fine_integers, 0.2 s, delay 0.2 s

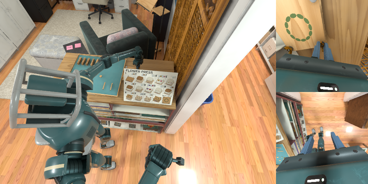R 421 -245 1243, 0 0 -100, -1 -100 0, 58. L 475 602 932, 0 -1 -100, 65 76 0, 13. Base. Camera 330 -289 1952, 9 51 -85, 99 -15 1
42116,-24491,124252,-31379,175,-46,5788,47506,60219,93221,10947,29383,-113,1329,0,0,0

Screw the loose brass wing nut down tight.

42100,-24497,124258,-31379,173,-50,5788,47504,60206,93215,2890,31223,-2,4037,-23,-8,4
